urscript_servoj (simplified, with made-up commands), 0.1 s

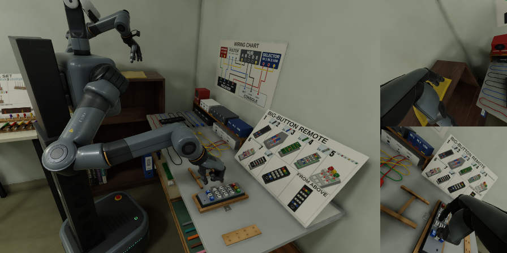R joints -50 22 49 131 53 -64 0, 209 -598 88, 3 -2 -100, 88 -47 3, 5, tips 17 31 123, 25 62 125, 6 44 74, -13 40 67. L joints 97 92 -56 122 -92 107 -98, 429 216 410, 0 0 -100, -82 -57 0, 96, tips 17 13 122, 29 -106 123, 6 -107 125, -18 -107 121. Torso joints 626. Camera -232 -870 555, 67 59 -44, 68 -73 6
right: servoj([-0.8692, 0.3867, 0.8581, 2.2899, 0.9302, -1.1196, -0.0040])
right: rq_move(242)
right: set_thumb([0.017, 0.031, 0.123])
right: set_index([0.025, 0.062, 0.125])
right: set_middle([0.006, 0.044, 0.074])
right: set_ring([-0.013, 0.040, 0.067])
left: servoj([1.6921, 1.6054, -0.9742, 2.1257, -1.6127, 1.8663, -1.7070])
left: rq_move(0)
left: set_thumb([0.017, 0.013, 0.122])
left: set_index([0.029, -0.106, 0.123])
left: set_middle([0.006, -0.107, 0.125])
left: set_ring([-0.018, -0.107, 0.121])
set_torso([0.626])

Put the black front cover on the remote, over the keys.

right: servoj([-0.8681, 0.3871, 0.8571, 2.2915, 0.9277, -1.1210, 0.0007])
right: rq_move(238)
right: set_thumb([0.017, 0.029, 0.124])
right: set_index([0.025, 0.065, 0.126])
right: set_middle([0.006, 0.044, 0.077])
right: set_ring([-0.013, 0.040, 0.066])
left: servoj([1.6914, 1.6060, -0.9745, 2.1250, -1.6130, 1.8655, -1.7080])
